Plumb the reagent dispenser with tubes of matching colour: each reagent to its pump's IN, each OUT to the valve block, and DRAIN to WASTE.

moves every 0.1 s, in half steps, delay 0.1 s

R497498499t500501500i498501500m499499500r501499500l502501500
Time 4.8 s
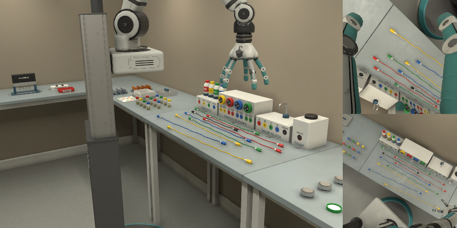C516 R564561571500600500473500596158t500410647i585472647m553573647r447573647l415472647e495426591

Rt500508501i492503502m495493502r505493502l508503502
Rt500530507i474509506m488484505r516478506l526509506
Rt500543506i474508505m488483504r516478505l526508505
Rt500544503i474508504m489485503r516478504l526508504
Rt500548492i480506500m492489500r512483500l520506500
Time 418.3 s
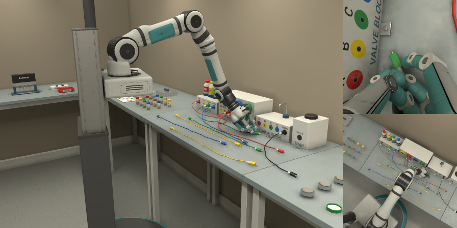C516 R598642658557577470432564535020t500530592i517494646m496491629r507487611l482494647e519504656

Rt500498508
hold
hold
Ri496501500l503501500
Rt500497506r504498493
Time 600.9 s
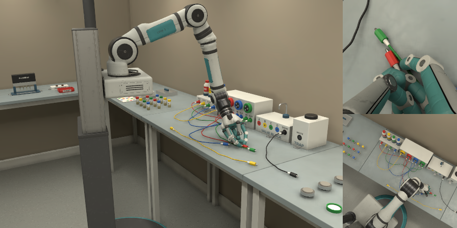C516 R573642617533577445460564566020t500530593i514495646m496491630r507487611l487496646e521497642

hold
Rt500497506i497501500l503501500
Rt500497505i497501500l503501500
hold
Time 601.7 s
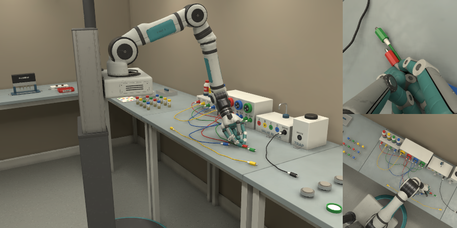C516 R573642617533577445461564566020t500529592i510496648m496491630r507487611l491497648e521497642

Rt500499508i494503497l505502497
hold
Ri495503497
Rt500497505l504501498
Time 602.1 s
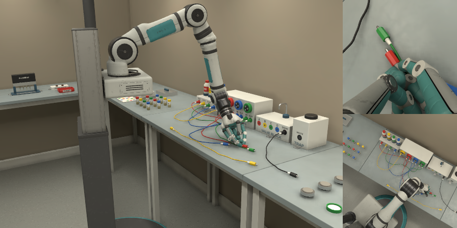C516 R573642617533576445461564566020t500531593i509497648m496491630r507487612l491498648e521497642

Rt500497504
Rl504500498
hold
R499500498
hold
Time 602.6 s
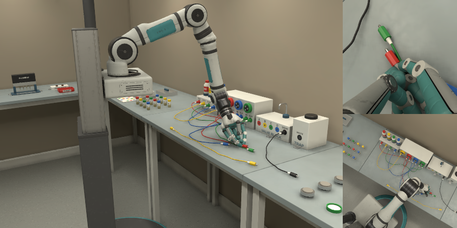C516 R573642617533576445460564566020t500530592i509497648m496491630r507487611l491498647e521497642

R499498498
R499496498
R499492498t500499508i499500499l502500499
R499490498i498499499
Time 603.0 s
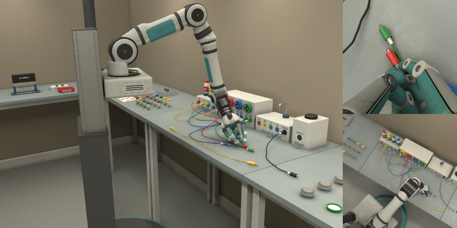C516 R573641617533577445460564566020t500530592i509498647m496491630r507487612l491498647e521497642

R499488498t500498506i498498499l502499499
R499488498i497498499
R499490498i498499499
Ri500501500
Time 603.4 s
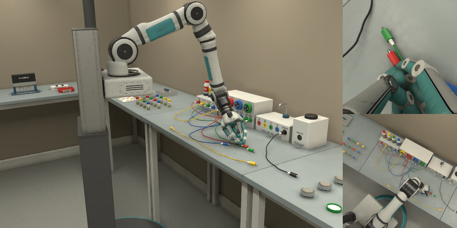C516 R573639617533577445460564566020t500530592i507496647m496491630r507487612l492497647e520495642

Rl501500499
Rt500498506
Rt500498507
Rt500498507l501500500
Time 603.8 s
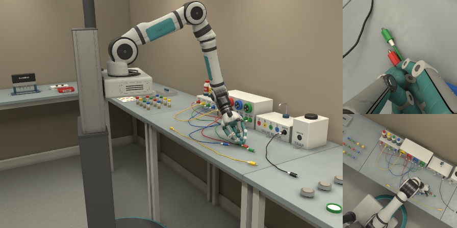C516 R573639617533577445460564566020t500530593i507497647m496491630r507487611l492498647e520495642

hold
hold
Rt500498505
Rt500497505
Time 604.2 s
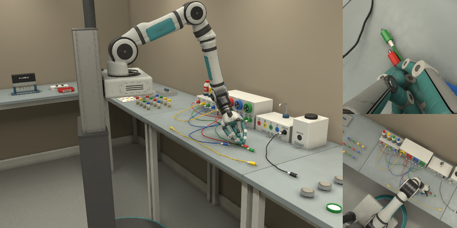C516 R573639617533577445460564566020t500530593i507497647m496491630r507487612l491498647e520495642

hold
hold
Rt500498506i503499500l497499500
Rt500498507
hold
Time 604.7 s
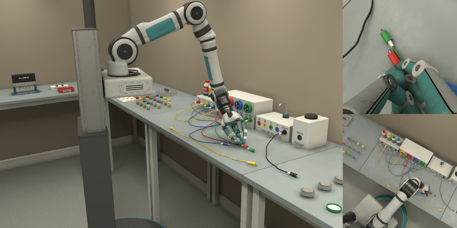C516 R573639617533577445460564566020t500529592i509497646m496491630r507487611l490497647e520495642

Rt500499507i503499500l497499500
Rt500499507i503499500l497499500
Ri503499500r504499494l497499500
Rt500497505i503499500r504499494l497499500
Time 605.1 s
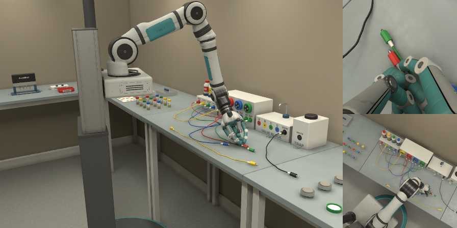C516 R573639617533577445460564566020t500530593i512496646m496492630r507487612l487496647e520495642

Ri503499500l497499500
Rm496497495l498499500
hold
Rt500498506
Rt500498507
Ri501500500
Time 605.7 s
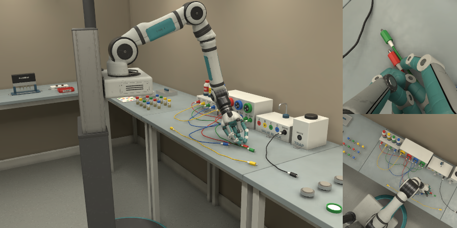C516 R573639617533577445460564566020t500530593i515495646m496491630r507487612l484495647e520495642

R504500491500494500500t500498507
R510500485500488500500
R512502481502486499500
R511504484502486499500t500498505
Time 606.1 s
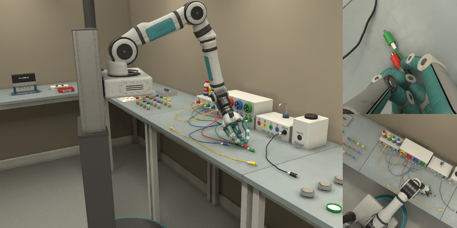C516 R575640614537577448456564563019t500530593i515495646m496492630r507487612l484495647e521495640

R507510489t500497505
R506512499500496500500
R511508507
R516502511t500498506
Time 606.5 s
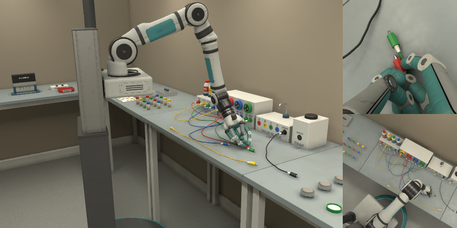C516 R577642614539577449454564561019t500529592i516495646m496492630r507487612l484495647e522497639

R518498515t500498507
R516498516t500499507
R507498516t500499507
R495498515t500498507
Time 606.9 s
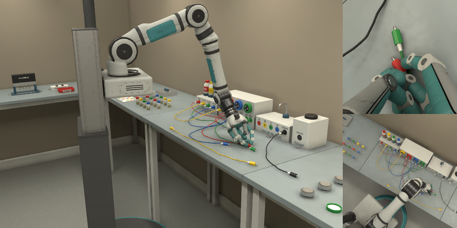C516 R580642618539577449454564561020t500530593i516495646m496492630r507487612l484495647e522498641

R488498514
R485498514t500497505
Rt500497505
hold
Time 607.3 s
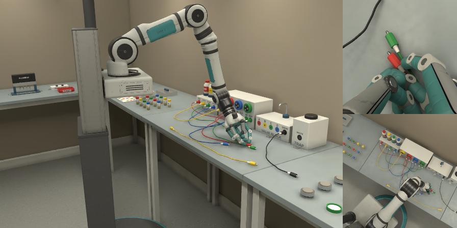C516 R578642621539577449454564561019t500530592i516495646m496492630r507488612l484495647e521498643

R499498498
Rt500498506
Rt500498507
hold
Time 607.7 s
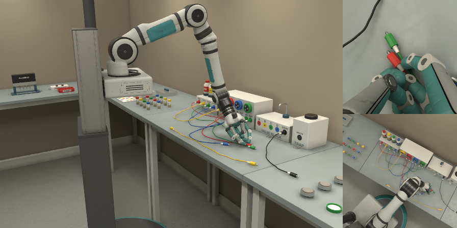C516 R578642621539577449454564561019t500530593i516495646m496491630r507487612l484495647e521498643

Rt500499507
R500486496
R503474489
R511478472500498500500t500497505
R518492457500496500500
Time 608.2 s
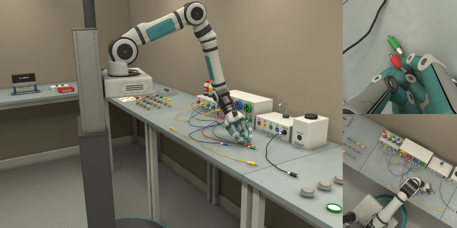C516 R580638617539577449453564561019t500530592i516495646m496492630r507488612l484495647e520495641

R522502452500496500500t500497505
R520506455500496500500
R511512472
R501518490t500498507
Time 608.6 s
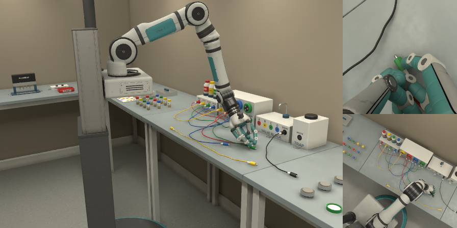C516 R584640610540577450451564560019t500529592i516495646m496492630r507487612l484495647e523496634

R489516490
R483508482t500498507
R476500475t500498507
R474498471
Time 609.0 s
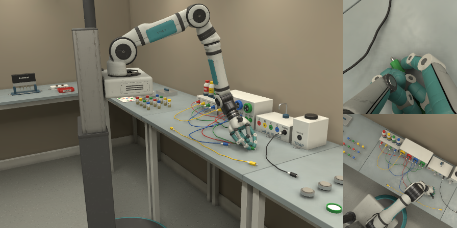C516 R580642606540577450452564560019t500530593i516495646m496492630r507488612l484495647e523497633

R476494472t500498505
R478492478
R485482495500498500500t500497505
R493472516500494500500r503498494
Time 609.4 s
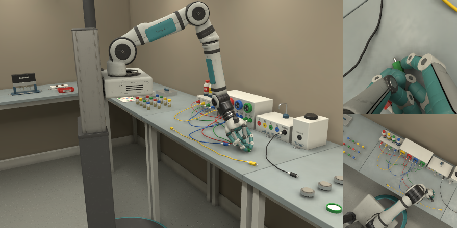C516 R576640604541577451451564559019t500530592i516495646m496492630r507488612l484495647e522494630

R494478541500490500500t500498506
R491494559500486500500
R491502566500484500500t500498507
R491502563500484500500t500498507
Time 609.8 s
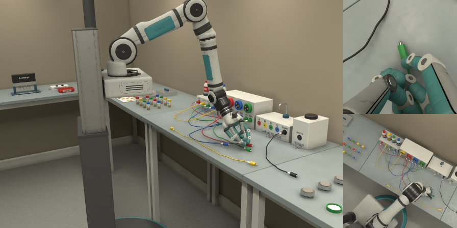C516 R575638614545577454446564554019t500530593i516495646m496492630r507487612l484495647e520492637

R493500551500486500500
R495500535500490500500
R496500516t500498505
Rt500497504
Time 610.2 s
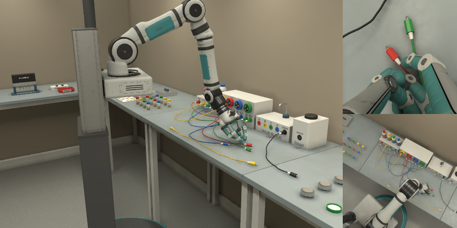C516 R574639623548577458442564550019t500530593i516495646m496492630r507488612l484495647e519492642

Rt500497505
hold
R501498497502498499500t500498506
R505500492500492500500t500499506
R509502488500488500500t500499507
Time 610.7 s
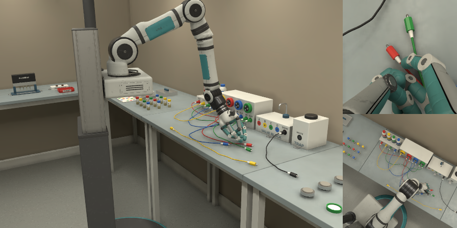C516 R575639623549577459442564550019t500529592i516495646m496492630r507487612l484495647e519492641

R513504483500482500500t500499507
R514506480500478500500
R513512483502480499500t500498506
R509516488502488499500t500497505
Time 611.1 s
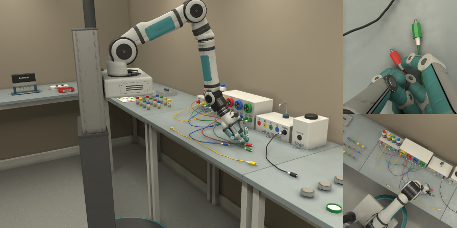C516 R578640620554577465435564541019t500530593i516495646m496492630r507488612l484495647e521493636

R499510498500494500500t500497504r504498494
R489504504
R489498504
R494498501t500498506
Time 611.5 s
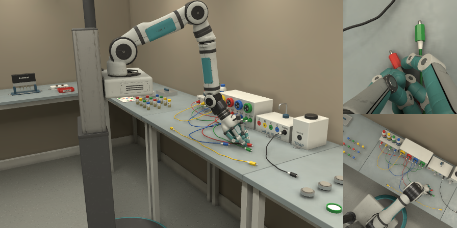C516 R577642620555577468434564538019t500529592i516495646m496492630r507487612l484495647e522494636

hold
Rt500499507
Rt500499507i497501500l503501500
hold
hold
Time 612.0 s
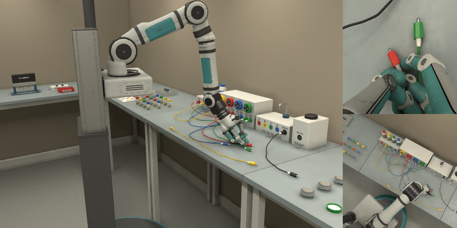C516 R577642620555577468434564539019t500530593i514495647m496492630r507488612l486496647e522494636

Rt500497505i497501500l503501500
Rt500497505i497501500l503501500
hold
Rt500498505i497501500l503501500
Rt500498506i497501500l503501500
hold
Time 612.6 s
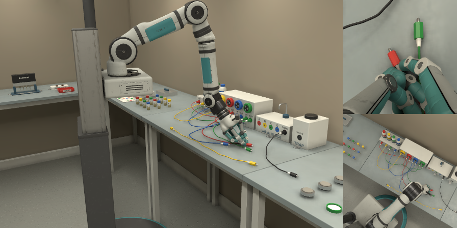C516 R577642620555577468434564539019t500529593i510497647m496492630r507487612l490496648e521494636

Rt500498507i497501500l503502500
Rl504503498
Ri497501499l506504496
Ri495502498l505504497
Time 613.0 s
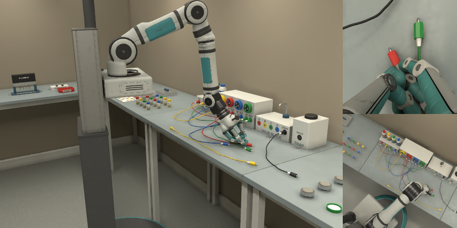C516 R577642620555577468434564539019t500530594i509497648m496492630r507487612l490497648e521494636

Rt500498505i494502497
Rt500498505l505503497
R499500498i495501497
R499498498i495500497l504502497
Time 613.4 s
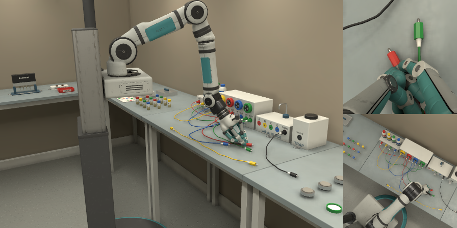C516 R577642620555577468434564539019t500530592i509498648m496492630r507487612l491498648e521494636

R499496498
R499494498t500498506i495499498
R499492498i495498498
R496490498t500499507i494498497l505501498
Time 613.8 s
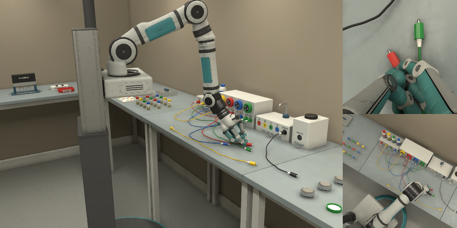C516 R577641620555577468434564539019t500529593i509498647m496492630r507487612l490499647e521493636

R497488499i495498498
R499488498i499500499
Rt500497504i501502500
Ri502502500
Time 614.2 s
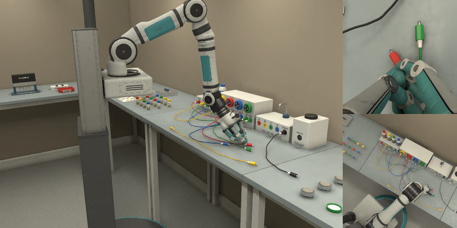C516 R577639620555577468434564539019t500530593i506496646m496492630r507488612l492500647e520492635

hold
Ri501501500
Ri503500501l497498501
Rt500498506i503499500l498497500
Rt500499507
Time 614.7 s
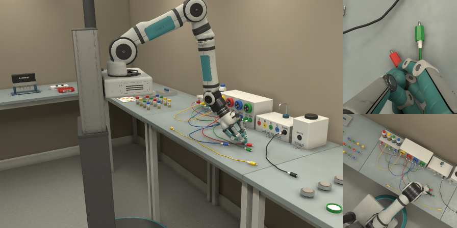C516 R577639620555577468434564539019t500529593i509497646m496492630r507487612l491498647e520492635

Rt500499507i503499500l498498500
Ri503499500l497498500
Ri503499500
Rt500497505i503499500l497499500
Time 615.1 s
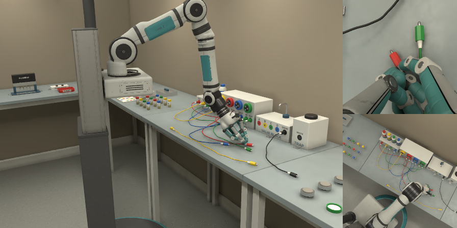C516 R577639620555577468434564539019t500530593i512496646m496492630r507488612l489497647e520492635

Rt500497504i503499500l497499500
Rl497499500
Rt500498505l497499500
Rt500498506
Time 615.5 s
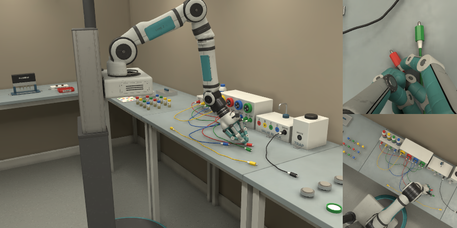C516 R577639620555577468434564539019t500529592i515495646m496492630r507487612l485495646e520492635

hold
Rt500499506
Rt500499507
R499504498500496500500
R499510498500492500500
R499512498502492499500t500497505
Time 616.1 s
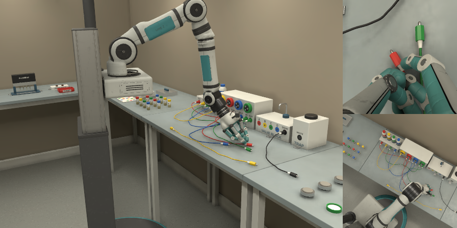C516 R577641620556577469432564537019t500530593i515495646m496492631r507488612l485495647e521493635

R499510498502494499500t500497504
R499506498500496500500
hold
Rt500498506
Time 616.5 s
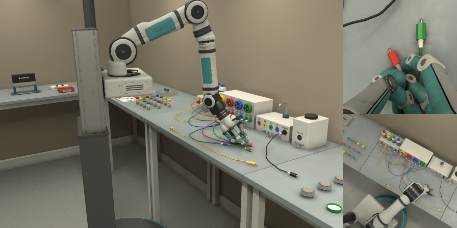C516 R577642620557577471431564535019t500529592i515495646m496492630r507487612l484495647e522494634

hold
Rt500499507i497501500l503501500
Rt500499507
hold
Ri497501500l503501500
Rt500497505i497501500l503501500
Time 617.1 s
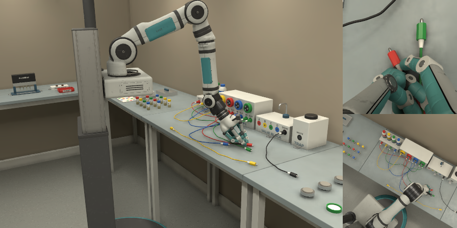C516 R577642620557577471431564535019t500530593i512496646m496492630r507488612l487496647e522494634

Rt500497504r504498494l503501500
Ri497501500l503501500
Ri497501500l503501500
Rt500498506
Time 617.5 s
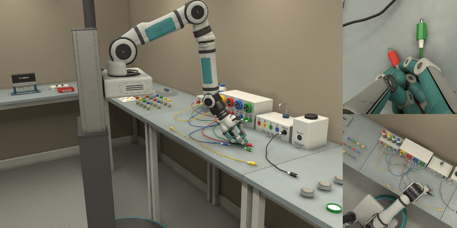C516 R577642620557577471432564535019t500529592i510497647m496492630r507487612l490497647e522494634

Ri497501500l503501500
Rt500499507l504501499
Rt500499507i496502499l505501498
Ri495502498l506501497
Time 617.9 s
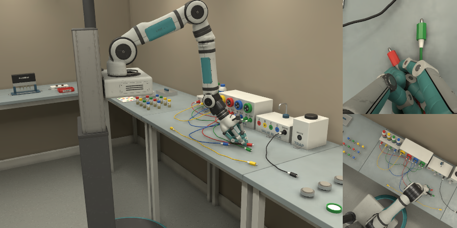C516 R577642620557577471432564535019t500529594i509497648m496492630r507487612l490497648e522494634

Ri496502497
R497500499t500498505i497501498l505501497
Rt500497504
R493498500
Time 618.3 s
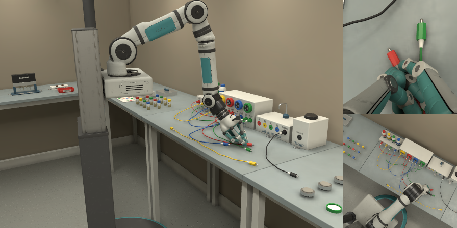C516 R577642620557577471432564535019t500530593i509497648m496492630r507488612l491497648e522494634

R489496502
R489494504t500498506l506501497
R489494504
R489490504
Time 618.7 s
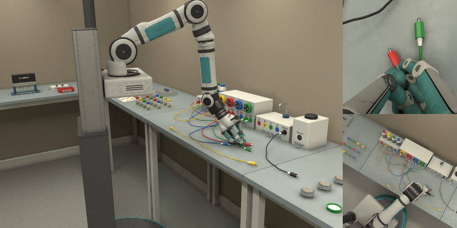C516 R575641621557577471431564535019t500529593i509498648m496492630r507487612l491498647e521493635

R487488505
R487486505
R489488504
R494492501
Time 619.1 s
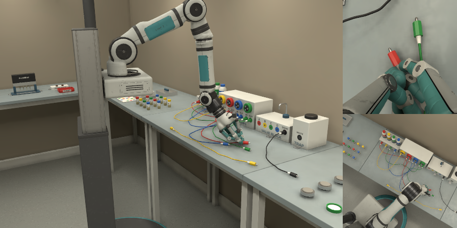C516 R573639622557577471432564535019t500529592i509498648m496492630r507487612l491498647e519491636

R497496499
hold
hold
R502506496
R507514496
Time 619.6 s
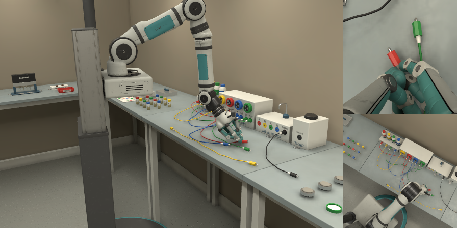C516 R573639622557577471431564535019t500529593i509498648m496492630r507487612l491498647e520491636

R514514501500496500500
R522508510500492500500
R530502519502490499500
R533500524502488499500
